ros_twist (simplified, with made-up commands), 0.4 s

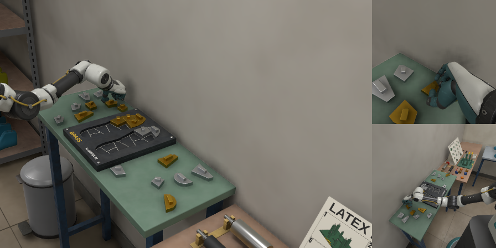R 659 -366 28, 19 29 -94, 92 -38 6, 14, tips 17 26 107, 17 67 108, 7 43 74, -10 40 66, -21 39 60. Base. Camera -680 -1198 829, 81 29 -50, 37 -92 7

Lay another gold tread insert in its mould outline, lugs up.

twist: {linear: {x: 0.001, y: 0.000, z: -0.029}, angular: {x: 0.00, y: 0.00, z: 0.00}}
gripper: {position: 0.007}
thumb: {thumb_x: 0.002, thumb_y: 0.010, thumb_z: 0.000}
index: {index_x: 0.003, index_y: -0.016, index_z: 0.000}
middle: {middle_x: 0.000, middle_y: 0.000, middle_z: 0.000}
ring: {ring_x: 0.000, ring_y: 0.000, ring_z: 0.000}
little: {little_x: 0.000, little_y: 0.000, little_z: 0.000}
cmd_vel: {linear: {x: 0.000, y: 0.000}, angular: {z: 0.000}}
